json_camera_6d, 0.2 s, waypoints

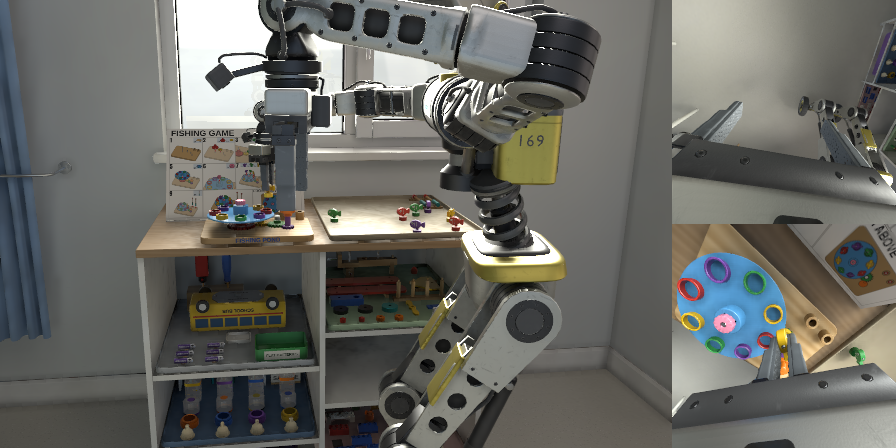R -193 -108 1689, 0 97 24, 48 -21 85, 11. L -52 -41 723, -1 97 24, 6 -24 97, 110. Base. Camera 1197, 1 -97 -24
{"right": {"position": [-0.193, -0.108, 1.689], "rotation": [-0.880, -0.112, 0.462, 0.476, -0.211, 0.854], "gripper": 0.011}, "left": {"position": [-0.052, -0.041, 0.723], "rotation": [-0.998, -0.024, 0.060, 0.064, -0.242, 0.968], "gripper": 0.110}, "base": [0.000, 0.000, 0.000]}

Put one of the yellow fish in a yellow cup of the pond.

{"right": {"position": [-0.223, -0.087, 1.694], "rotation": [-0.810, -0.146, 0.568, 0.586, -0.196, 0.786], "gripper": 0.000}, "left": {"position": [-0.051, -0.042, 0.722], "rotation": [-0.998, -0.024, 0.060, 0.064, -0.243, 0.968], "gripper": 0.110}, "base": [0.000, 0.000, 0.000]}
